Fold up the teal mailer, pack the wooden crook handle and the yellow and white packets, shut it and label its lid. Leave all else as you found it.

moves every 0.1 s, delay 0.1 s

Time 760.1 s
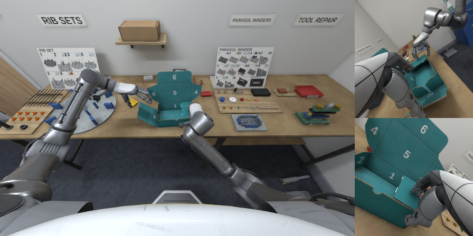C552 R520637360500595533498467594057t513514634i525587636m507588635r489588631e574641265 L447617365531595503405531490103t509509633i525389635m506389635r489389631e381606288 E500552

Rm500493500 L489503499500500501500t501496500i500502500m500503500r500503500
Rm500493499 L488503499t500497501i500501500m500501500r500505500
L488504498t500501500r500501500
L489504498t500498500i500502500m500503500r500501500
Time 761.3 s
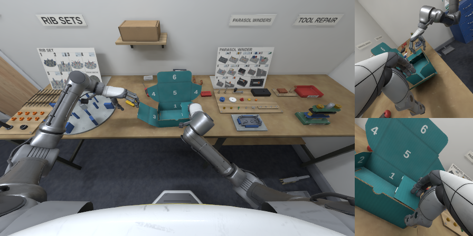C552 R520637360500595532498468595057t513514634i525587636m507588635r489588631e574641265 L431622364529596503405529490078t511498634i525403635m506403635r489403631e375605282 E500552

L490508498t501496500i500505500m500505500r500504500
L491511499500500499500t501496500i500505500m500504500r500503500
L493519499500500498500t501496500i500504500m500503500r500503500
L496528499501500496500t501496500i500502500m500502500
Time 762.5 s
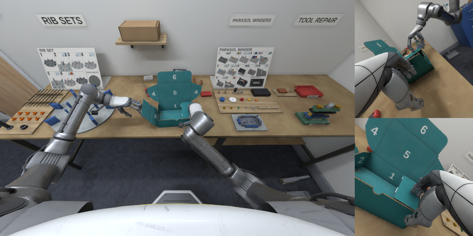C552 R520637361500594533498467594057t513514634i525587636m506587636r489588631e574641265 L436637365542591504410542490061t512488634i525410635m506411635r489409631e381613279 E500552

L528491504501500492500
L529491504501500492500
L532493504501500492500
L534495505501500494500
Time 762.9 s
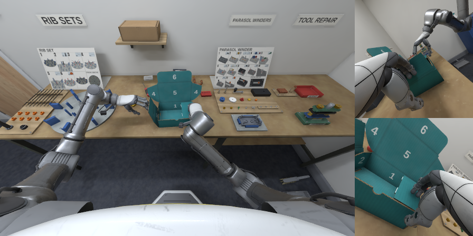C552 R520637361500594533498467594057t513514634i525587636m506587636r489588631e574641265 L449633367553584505416554491061t512488634i525410635m506411635r489409631e387617281 E500552

Rm501492499 L535499505501500497500m500499500
L533504504
L528509503
L522512503
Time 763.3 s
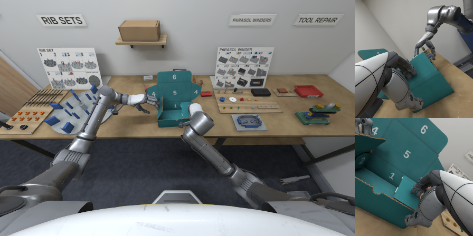C552 R520637361500595533498467594057t513514634i525587636m507587635r489588631e574641265 L463634370557582506418557492060t512488634i525412635m506410635r489409631e394620284 E500552

L515509503
Rm500491499 L506504501i500497500
Li500499500
hold
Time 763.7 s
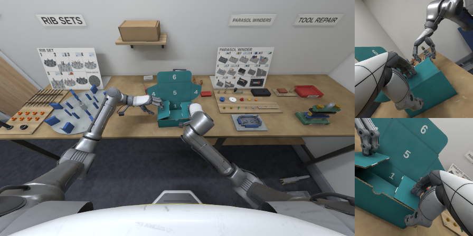C552 R520637361500595533498467595057t513514634i525587636m507587635r489588631e574641265 L468637371557582506419557492061t512488634i525410635m506411635r489409631e398622285 E500552

Lt500499500i500501500m500500501r500501500
L506503501500500503500t500498500r500503500
L512507503499500508500t501489499i500506500m500503500r500504500
L514509504498500512500t501479497i499512499m500505499
L511510504498500514500t502470494i499517498m500510499r500504500
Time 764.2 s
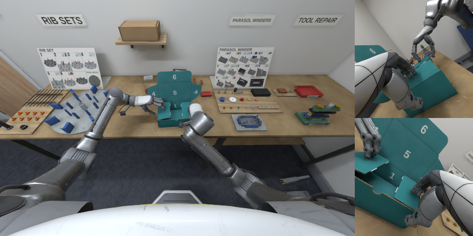C552 R520637361500595533498467595057t513514634i525587636m506588635r489588631e574641265 L470638371553585506416553491056t513484634i525412635m507412635r489412631e399621287 E500552

L508509503499500516500t499505501i500500501m500502501r500502500
L507510502499500518500t499507502i500499501
L506511502498500518500t499500501i500501500m500499500r500503500e507493514
L503510502498499517500t500494499i500505499r500506500e506493513
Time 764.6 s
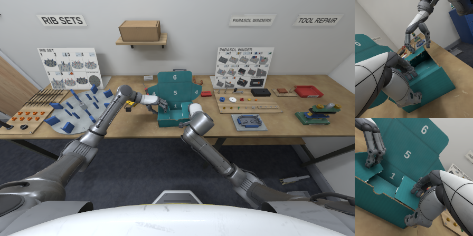C552 R520637361500595533498467595056t513514634i525587636m506586635r489588631e574641266 L473643373532595503406532490044t514477634i525417636m507416635r489415631e400617293 E500552

L500508500499499515500t500494499m500502500r500507500e504492511
Rm500492501 L499507499499500514500t500496499i500504500m500502500
Rm500493501 L498507499499500512500t499497500r500503500
L497506499499500510500t500497500i500503500
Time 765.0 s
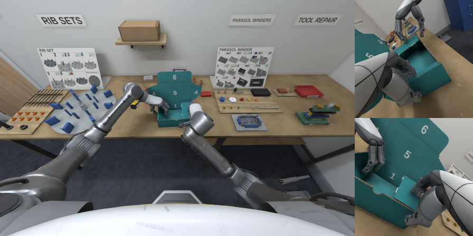C552 R520637360499595533498467595056t513514634i525587636m507586635r489588631e574641265 L472647373510600501401510489036t515472633i525421635m507418635r489421631e402614298 E500552

L497504500499500506500t500497500m500502500
L499502500500500504500t500498500i500503500
Rm500494500 L500501500500500504500t500497500i499504500m500503500r500501500
L501501500500500504500t500496499i499505499m500503500r500502500
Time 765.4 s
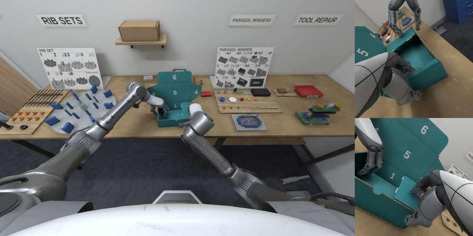C552 R519637360499595533498467594056t513514634i525587636m507586635r489588631e574641265 L470649373499600500401499489031t515469633i525423635m506420635r489423631e403613300 E500552

L501501500500500503500t500494499i499505499m500503500
L501501500500500503500t500494499i500506499m500503500r500502500
Rm500495501 L500501499t500494498m500503499r500502500
L500500499500500499500t500493498i500506499m500503499
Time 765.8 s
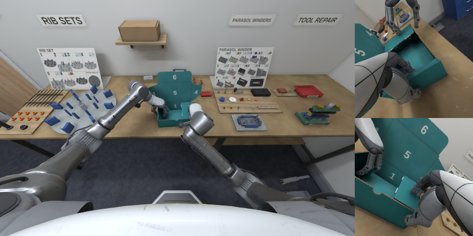C552 R520637360499595533498467595056t513514634i525587636m507586635r489588631e574641265 L470649373494600500401494489022t516464633i524427634m506423635r489425631e403612301 E500552

L498500499500500493500t500492498i499506499m500503500r500502499
L497500499501500488500t500491498r500502499
Rm500496500 L496499499502500485500t500490497i499506499m500503500
L496499499502500484500t500489497i500507498m500503499
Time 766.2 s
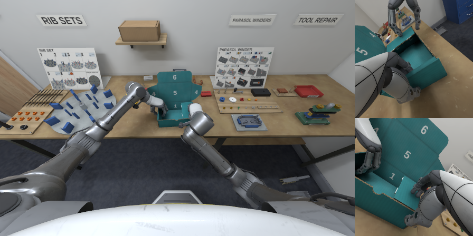C552 R520637360499595533498467594056t513514634i525587636m507586635r489588631e574641265 L470650373503600500401503489016t517461632i524431634m506427634r489427631e402613298 E500552

L497499499502500484500t500489496i500508498m500503499
L497498499502500484500t500489496i499508498m500503499r500501500
Rm500496501 L498498499502500484500t500488496i499507498m500503500
Rm500497501 L498498499501500485500t500487496i499506498m500503500
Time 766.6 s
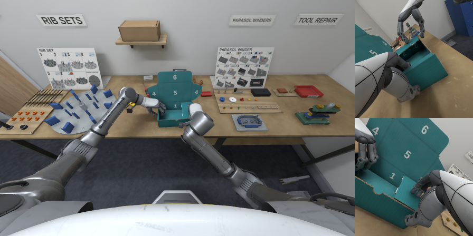C552 R520637360500595533498467595056t513514634i525587636m506586635r489588631e574641265 L469649373527596503404527490008t518457631i524435634m506431633r489428630e400618292 E500552

L499499499501500489500t500487495i499507498r500501500
Rm501497501 L500499499501501493500t499486494i499510497m500503499
L500498499500501496500t500484494i499511497m500503499r500502500
L501498499500500498500t500482493m500503499
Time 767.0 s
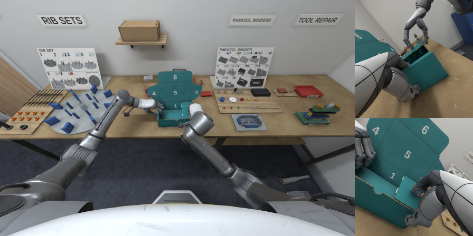C552 R520637360500595533498467595056t513514634i525587636m506586635r489588631e574641265 L468649373542591505410542490006t518457631i524435634m506433634r489429630e400620289 E500552

Lt500481492i499511496m500503499r500502500
Lt500479491i499512496m500503499r500502500
Rm501498501 Lt500478491m500504499
L502499500499500507500t500477490i499513496r500502500
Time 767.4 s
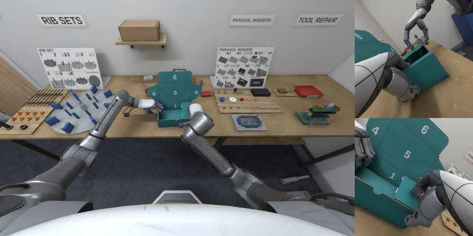C552 R520637360500595533498467595056t513514634i525587636m506586635r489588631e574641265 L468649373542590505410543490006t517457632i524436634m507434634r489431631e400621288 E500552

L504500500498501518500t500476489i498513495r500503499
L506500500497501524500t501474488i498515494m499506498
Rm500498501 L507502500497500525500t501473488i498516494r500503499
L506503500498500523500t501472487m500506498
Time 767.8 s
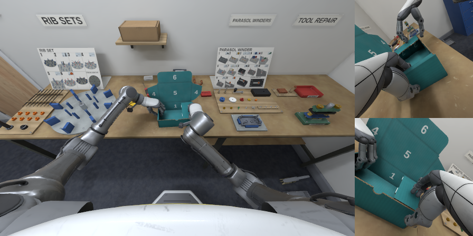C552 R520637360500595532498468595056t513514634i525587636m507587635r489588631e574641265 L469649373516599501402517490004t518457632i525437634m506435633r489433630e399616294 E500552

L505505499498500521500t501471486
L504506499498500514500t501470485
L502506499499500506500t501470485r500500501
Lt501470485r500501500
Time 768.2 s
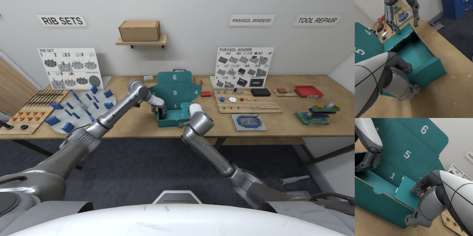C552 R519637361499595532498468595057t513514634i525587636m506587635r489588631e574641266 L469649374492600499401492489003t517457633i525439634m507437633r489435630e402611302 E500552

Lt501469485r500502500
Ri500501500m500499501r500501500 Lt501469485m499504499r500503499
R502504499498493501500t500497500i500504500m500502501r500504500 Lt501469485i497513495
R504503498500484501500t500499500i500501500m500500501r500501500 Lt501469484
R509502498501477501500t499496500i500503500m501504501r500503500 Lt501469484r500501500
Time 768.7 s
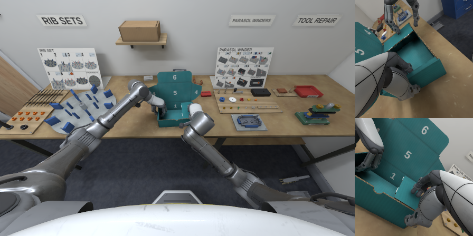C552 R520637360498595532494468594058t513514634i525588636m506587635r489589631e576641265 L469649374492600499401492489003t517458633i525439634m506437633r489436630e403610302 E500552

R513500498502473501500t500499500i500500499m501503501r500501500 Lt501469484
R514500500503469501500t499496499i500504499m501506500r500504500 Lt500469484
R515502502503467502500t500499500i500501500m501504500r500501500 Lt500469485r500502500
R514502504504468504500t499496500i500504501m501506500r500504500 Lt500469485
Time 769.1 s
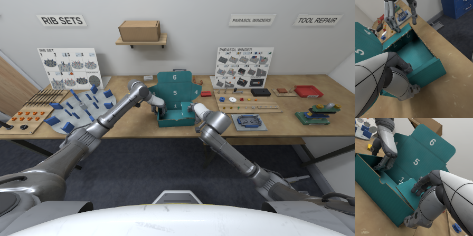C552 R523637360485593533459463584064t512511634i525591635m507592636r489592631e598633265 L469649373492600499401492490003t517457633i524438634m506437633r489436630e402610302 E500552

R512501507504469505500t500499500i500501501m500501500r500501500 Lt500469484
R510501508503473505500t499497500i500504500m499502499r500504500 Lt500469484r500503499
R507500508502478505500m499500499 Lt500469484
R505500508502480505500r500502500 Lt500469484
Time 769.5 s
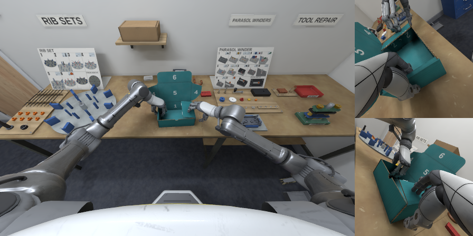C552 R526638362466590528429456555072t512508634i525596636m507596636r489595631e623611273 L469649373492600499401492490003t517458633i524439634m506437633r489436631e402610302 E500552

R506501509501483504500t500501500i500497500m500498500r500498500 Lt500469484m500503499
R507501509501487502500t500508500i500496500r500498500e507443537 Lt499469484
R505500508501490501500t501521498i499489500m500494499e497478520 Lt499469484
R501499505500489502500t502533495i499481499m500489499e490507509 Lt499469484
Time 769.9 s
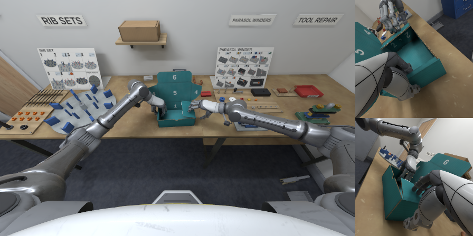C552 R528638365454587520421450535071t512509634i525596635m507595635r489595631e632584289 L469649373492600499401492490003t517458633i524439634m506437633r489436630e402610302 E500552

R500499505500488502500t499492500i500499500m500501501 Lt499469484
R499500505500487502500t498487501i501500500m500498501r500494500 Lt499469484
R498502509500481503500t497481501i501507500m500503500r500497500 Lt499469484
R496503513500474505500t500498500i500499500m500499500r500500499 Lt499469484
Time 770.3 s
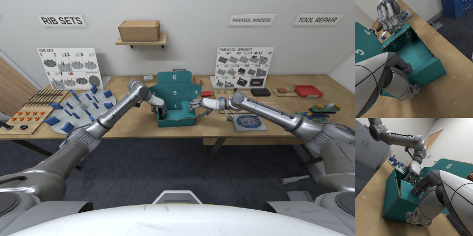C552 R528638367449585512417447520058t513517634i525589635m507591636r489593631e627590291 L469649373492600499401492490003t517458633i524439634m506437633r489436630e402610302 E500552

R490503510500480501500i500499500r500499500 Lt498469484
R485504503500492494500t501511500i499494500m500497500r500495500 Lt498469484
R487506500500499488500t501520497i499489499m500494499 L500505499t503470485i498515494m500505498
R490507500500500485500t501522496i499488499m500493499r500494500e496481516 Lt503470485
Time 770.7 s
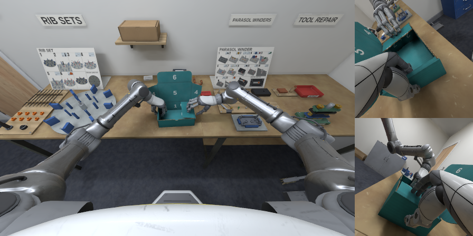C552 R524639370446584499416446498057t513516634i525588635m507590635r489590631e615595300 L469649373492600499401492490003t517457633i524438634m506437633r489436630e402610301 E500552

R492509501501500483500t500509499i500495500m500497500e496477518 Lt503470485
R493510501501500482500t499493502i500502501m500501501r500499500 Lt503470485
R493512501501500482500m500498501r500497500 Lt503469485
R495512501501500483500m500496500r500495500 Lt504469485
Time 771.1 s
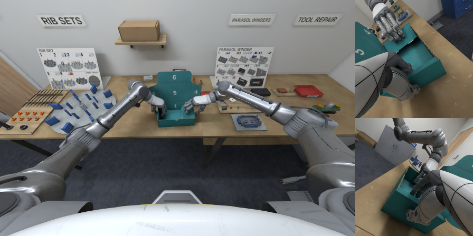C552 R522643370468595499405468497041t515525633i524581635m507584635r489585631e613585307 L469649373492600499401492490003t517458633i525439634m506437633r489436630e402610302 E500552

R499509501501501485500t500503500i500498500m500499500r500495500 Lt503470485
R502507501501501486500t501509498i500495499m500499500r500496500 Lt503470485
R503506501501500488500t501509498i500495499r500499500 Lt504470485
R504505501500500491500t500506499i500495500m500498500r500499500 Lt504470485
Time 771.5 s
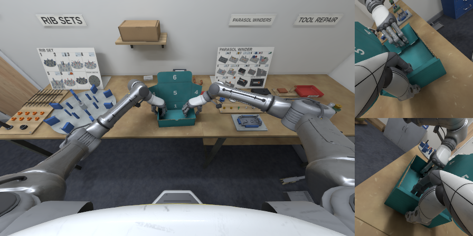C552 R522647371491600500400491497042t514524634i524582636m507583635r489580631e610579313 L469649373492600499401492490003t517458633i525439634m506437633r489436630e402610302 E500552

R503504501500500494500t500503500i500497500r500499500 Lt504470485
R501502501500500496500t500502500i500497500 Lt504470485
R500501501500500496500t500503500i500497500m500498500 Lt504470485
R500501500501500496500t500503500i500496500r500499500 Lt504470485
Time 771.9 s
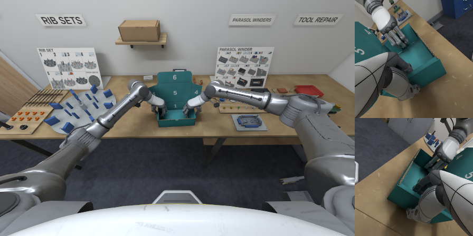C552 R523649371501600500400501497033t515530633i525579635m507581635r489579631e608577315 L469649373492600499401492490003t517458633i525439634m506437633r489436630e402610302 E500552

R500501499501500496500t500502500m500498500 Lt504470485
R500501499500500497500t500503499i500496499m500498499 Lt504470485
Rt500504499i500495499m500497500r500499500 Lt504470485
R501501500500500502500t500505499 Lt504470485
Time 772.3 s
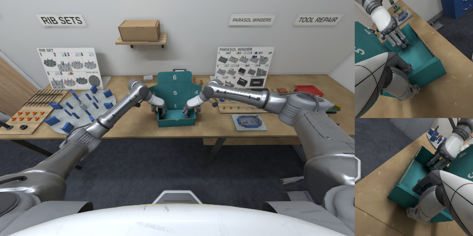C552 R523649371506600500400506497028t516533633i525576635m507579635r489578631e606576316 L469649373492600499401492490003t517458633i525439634m506437633r489436630e402610302 E500552

R502501500500500507500t500506499i499496499m500498500r500499500 Lt504470485
R503500499500500512500t500507498i499495499m500498499r500498500 Lt504470485
R504500499499500516500t500508498i499494499m500497499 Lt504470485
R505499500499500517500t500509498i500494499r500498500e508515488 Lt504470485
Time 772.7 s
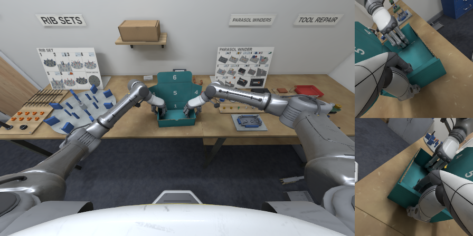C552 R524649371497600500400497497024t516535633i524574635m507576635r489577631e609579313 L469649373492600499401492490003t517458633i525439634m506437633r489436630e402610302 E500552

R505499500500500516500t500509498i500494499r500498500 Lt504470485
R504499500500500516500t500509498i500493499m500498500 Lt504469485
R503499499499500516500t500510497i499492498m500497500r500498500 Lt504470485
R502499499499500515500t500511497i499491498m500496500r500498499 Lt504470485
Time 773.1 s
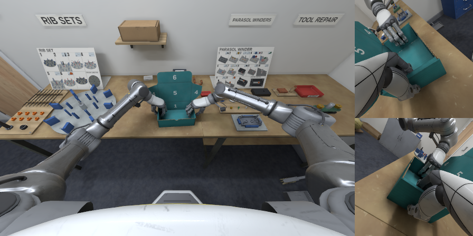C552 R525649371472596500404472497018t517538632i525572635m507574634r489574631e612586307 L469649373492600499401492490003t517458633i525439634m506437633r489436630e402610302 E500552

R502499500500500511500t500513496i499490497m500496499r500497499 Lt504469485
R501499500500500507500t500514495i499490497m500496499 Lt504469485
Rt500515495i499489497m500495499 Lt504469485
Rt500516494i499488496m499495498 Lt504469485
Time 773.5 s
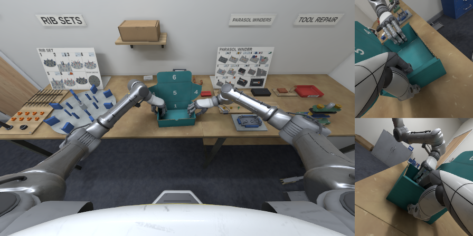C552 R525649371457590499410457497015t517540632i525570635m507572635r489573631e612593303 L469649373492600499401492490003t517458633i525439634m506437633r489436630e402610302 E500552

Rt500517494m499495498 Lt504469485
Rt500518493i498488496r500497500 Lt504469485
Rt500519493 Lt504469485m500504499
Rt500520492i498488496m500495498 Lt504469485
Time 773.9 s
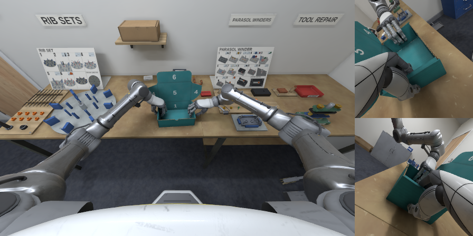C552 R525649371456590499410456498013t517540632i525568634m506570634r489572631e612593303 L469649373492600499401492490003t517458633i525439634m506437633r489436630e402610302 E500552

Rt500521491i499488496r500497499 Lt504469485
R498499499500500498500t500522491i499487496m500494498r500496499 Lt504469484
R496499499500500490500t500523490i499487496 Lt504469484
R494500499500500482500t500524489i498486495m500494498 Lt504469484
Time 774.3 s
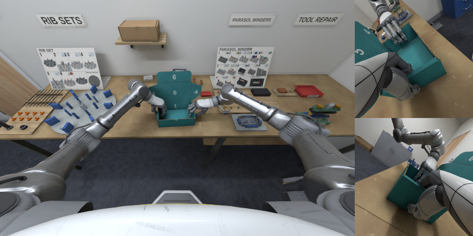C552 R525649371457590499410457497011t517541632i525567634m506569634r489571631e612593303 L469649373492600499401492490003t517458633i525439634m506437633r489436630e402610302 E500552

R493500499501500479500t500527488i498486495e495470520 Lt504469484
R493500499501500479500t500528487 Lt504469484
R494501499500500480500t501530487m500495499r500498500 Lt504469484
R495502499500500484500t501532485i499486496r500497500 Lt504469484
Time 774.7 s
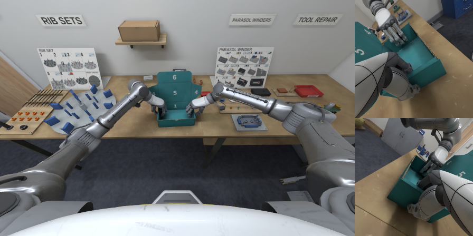C552 R524649371484599500401484497010t517540633i524565634m506566633r489568630e611581311 L469649373492600499401492490003t517458633i525439634m506437633r489436630e402610302 E500552

R496502499501500495500t501532485 Lt504469484
R499501499500500505500t501532485r500497499 Lt504469484
R501501499500500512500t501533484i498488496 Lt504469484
R502501499500500515500t500532484 Lt504469484
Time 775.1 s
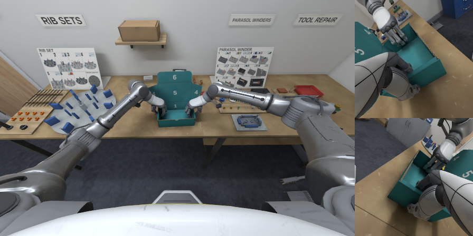C552 R524649371493600500400493497007t517540633i525563634m506565633r489566630e610579313 L469649373492600499401492490003t517458633i525439634m506437633r489436630e402610302 E500552

R501499499500500516500t500531485i498489496m500495499 Lt504469484m500504498
R501499500499500516500t500530485i498487495m500494498r500498500 Lt504469484
R500498500499500515500t499529486 Lt504469484
R500499499500500514500t499529486r500496499e498516492 Lt504469485
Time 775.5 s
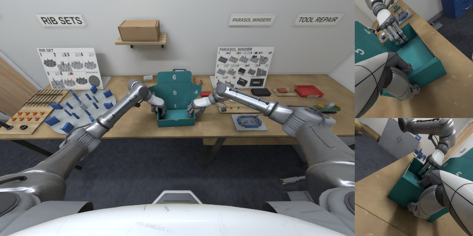C552 R525649371470595499405470497004t518543632i524563634m507564634r489566631e612587307 L469649373492600499401492490003t517458633i525439634m506437633r489436630e402610302 E500552

R500499499500500510500t499529486m499493497r500495498 Lt504469485
R499498500500500506500t499529486 Lt505469485
Rt499529486 Lt505469485
R499497499t499530486 Lt505469485
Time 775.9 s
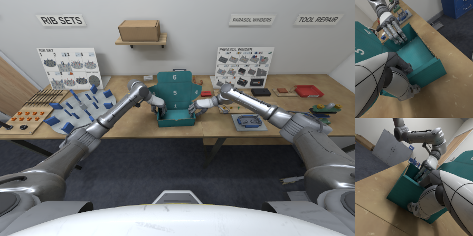C552 R525649371458591499409458497005t517542633i524563634m506564634r489566631e612591304 L469649373492600499401492490003t517458633i525439634m506437633r489436630e402610301 E500552

R499497499500500503500t498530486i499487495 Lt505469485
Rt498530486m500493496 Lt505469485
R498498499500500500500t498530485 Lt505469485
R496499499500500489500t498530485 Lt505469484
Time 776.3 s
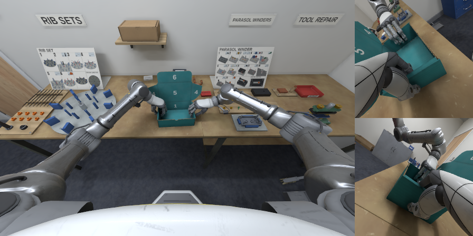C552 R525649371459591499409459498005t517542633i525563634m506564634r489566631e613591304 L469649373492600499401492490003t517458633i525439634m506437633r489436630e402610301 E500552

R494499498501500479500t498529486 Lt505469484
R493501498501500476500t497529486 Lt505469484
R493502499501500477500t497529486i498488496 Lt505469484
R494504499501500478500t497529486i498489496 Lt505469485
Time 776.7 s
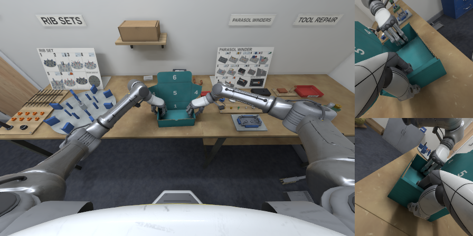C552 R525650371488599499401488497004t517543633i525562634m506563633r489564630e611581311 L469649373492600499401492490003t517458633i525439634m506437633r489436630e402610302 E500552

R495505499501500482500t497530485r500498500 Lt505469485
R497505499t497530485e489492510 Lt505469484
R498505499500500497500t497531485 Lt505469484
Rt497531485i498491497r500498499 Lt505469484
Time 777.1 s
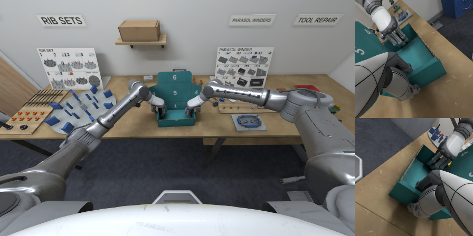C552 R525650372508600500400508497004t517542633i525561634m506562632r489563630e606573317 L469649373492600499401492490003t517458633i525439634m506437633r489436630e402610302 E500552

Rt497531485m500496499 Lt505469484
R499504499t498534482i498489496m500495498r500497499 Lt505469485
R499503499t498535481m500494498r500498500 L500503498t505470485m500504499
R499502499t497524490i499492498m500496499r500499500 Lt503479491i498510496m500503499r500502500
Rt499506498i500498499m500499500 L500503498t501495498i500502499m500501499r500501500
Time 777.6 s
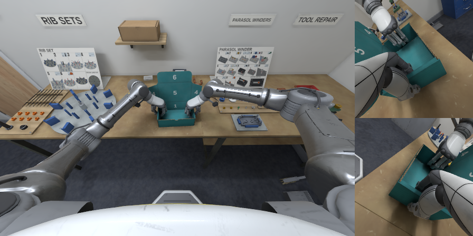C552 R524649371508600500400508497004t517542633i524562634m507562632r489563630e606573317 L469649373492600499401492490004t517458633i525439634m506437633r489436631e402610302 E500552

Rt500499500i500501500m500501500r500500499 Lt500501500i500499500m500499500r500499500
Rr500501500
Rt500500499i500502500m500502500r500502500 Li500499500m500499500r500498500
Rr500502500 Lt500500499i500499500m500499500
